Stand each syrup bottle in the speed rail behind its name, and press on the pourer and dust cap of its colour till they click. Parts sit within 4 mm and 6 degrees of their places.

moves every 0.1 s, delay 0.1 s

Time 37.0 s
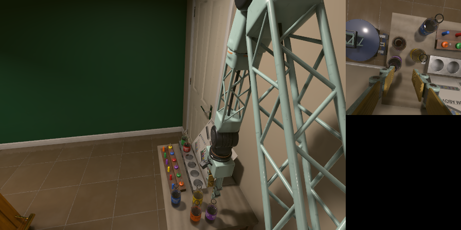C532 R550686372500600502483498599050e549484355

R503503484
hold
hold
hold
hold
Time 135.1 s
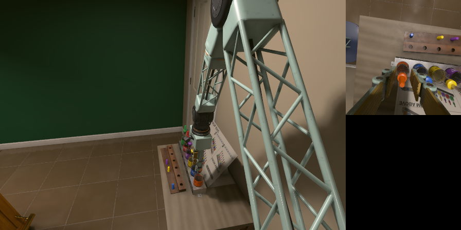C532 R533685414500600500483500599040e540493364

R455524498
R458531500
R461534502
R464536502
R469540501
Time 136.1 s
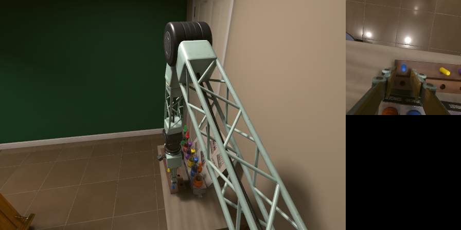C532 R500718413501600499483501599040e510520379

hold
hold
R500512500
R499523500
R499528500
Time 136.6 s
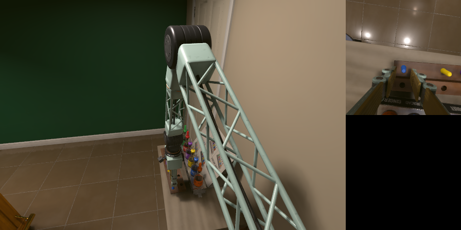C532 R500721414500600500483500599040e510522381

R500524500
R501517500
R500511501501500501460
R500506500
R500503499500500500500
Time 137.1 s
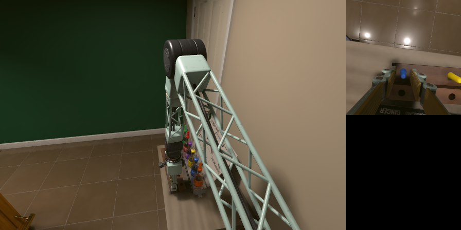C532 R500731414500600500483500599040e509532386

hold
hold
hold
hold
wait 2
R500487501
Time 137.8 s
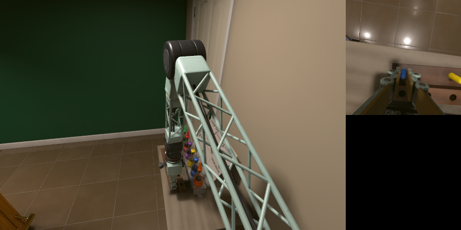C532 R500732413500600500483500599014e509533386

R501471501
R505457501
R508451504
R514450508
R519451511
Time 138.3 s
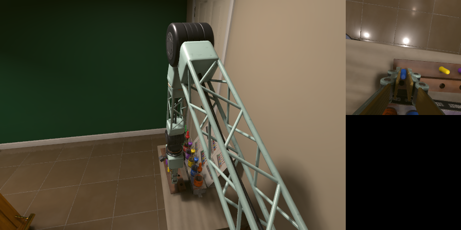C532 R502715414499600501483499599014e513518379

R525455514
R529457516
R532460518
R534462519
R535463520
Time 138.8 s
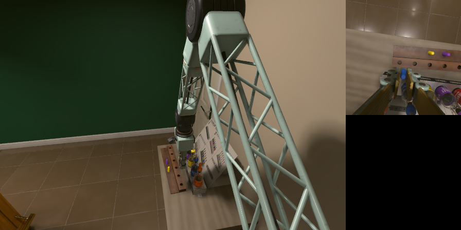C532 R515690422499600500483499599014e527501369

R535464520
R533466518
R530471516
R522487512
R513503508
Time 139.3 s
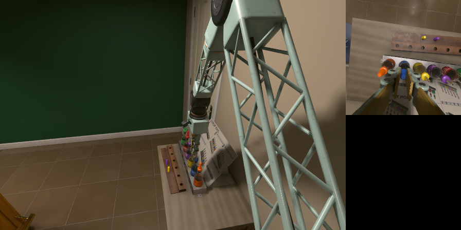C532 R533671432499600500483500599014e540492362

R506508504
R502503501
hold
hold
hold
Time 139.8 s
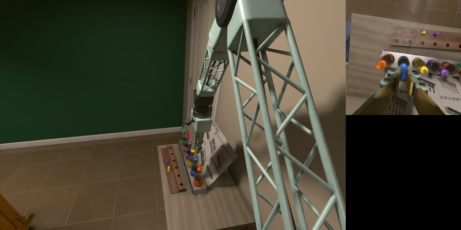C532 R537672434500600500483500599014e542493364

hold
R499507501
R499514501
R500519501
R500520500
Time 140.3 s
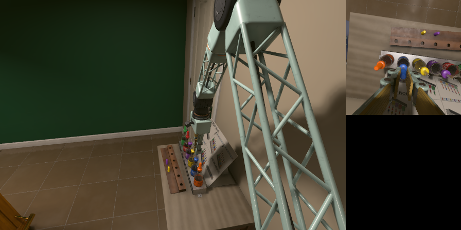C532 R537676434500600500483500599014e542495365

R500520500
R500519500
R500515499
R500510500
R500508500
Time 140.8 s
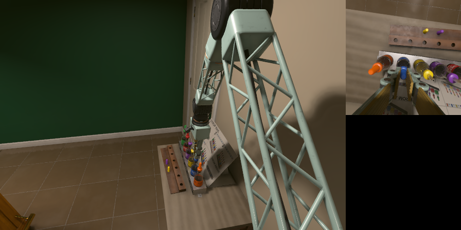C532 R537685434500600500483500599015e541501371

hold
hold
hold
hold
R500502500500500500525
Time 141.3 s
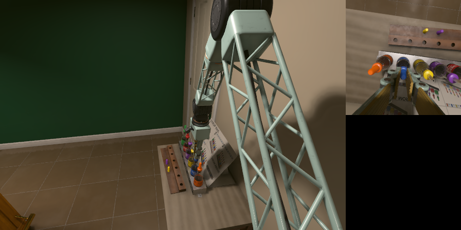C532 R537685434500600500483500599014e541501371

R500498500
hold
hold
hold
hold
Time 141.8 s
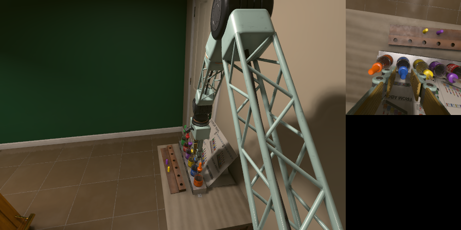C532 R537685434500600500483500599040e541501371

hold
hold
R486499499
R471499498
R459507501
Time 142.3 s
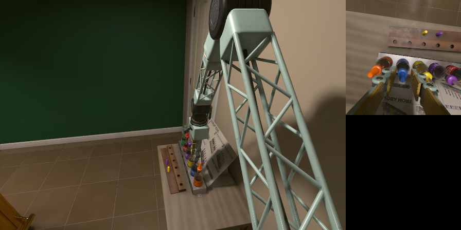C532 R532685433499600500483500599040e540501370

R455517506
R457529512
R462535515
R465539517
R465539518
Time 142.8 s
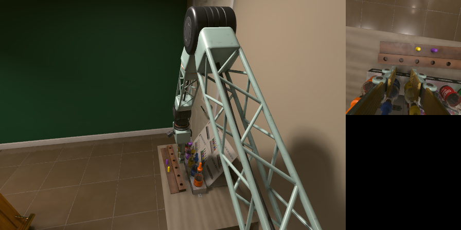C532 R510698438501600499483501599040e524511377

R466539518
R468537517
R474530514
R481521510
R491510505
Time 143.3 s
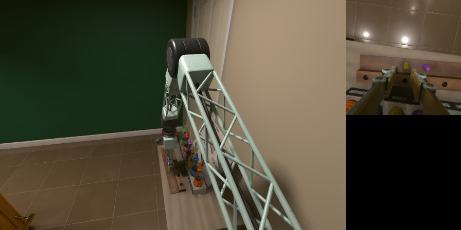C532 R494716447501600498483502599040e511531386

R498504502
hold
hold
hold
hold
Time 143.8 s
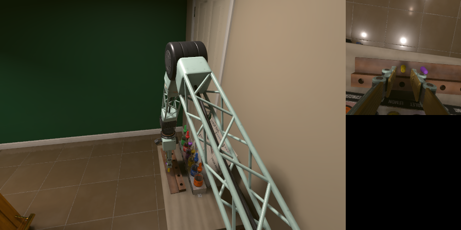C532 R492718448500600500483500599040e510534387

R500511500
R500523500
R500529500
R500526500
R499518500
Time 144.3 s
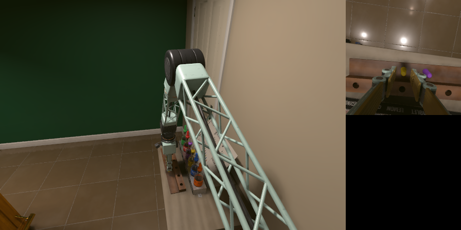C532 R492726447500600499483501599040e509540390

R500512500501500500460
R500505500
R500502500
hold
hold
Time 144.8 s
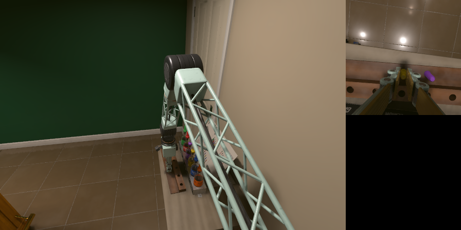C532 R492732448500600500483500599015e509544392

hold
hold
R500486500
R501471500
R505456500
R510452501
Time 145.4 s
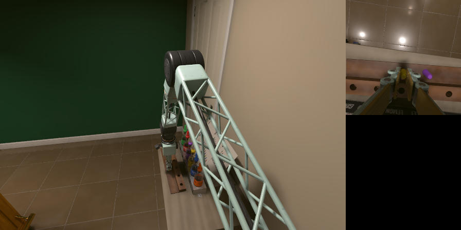C532 R492726448500600501483499599014e509539390

R516450502
R522450502
R528454502
R533457503
R537460504
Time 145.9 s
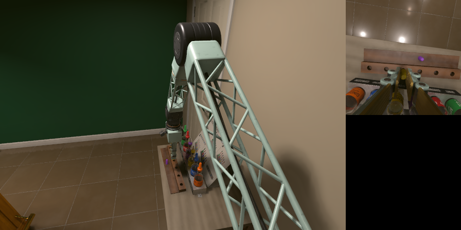C532 R502699449499600502483498599014e519519381

R539462505
R539463504
R539464504
R537465504
R534470504
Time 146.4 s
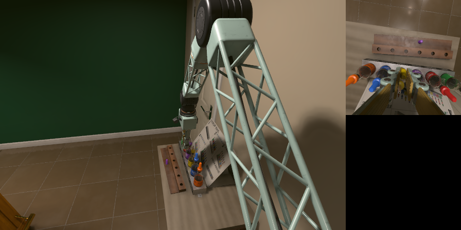C532 R522678451499600501483499599014e534505373

R525487503
R515504502
R507509501
R502503500
hold
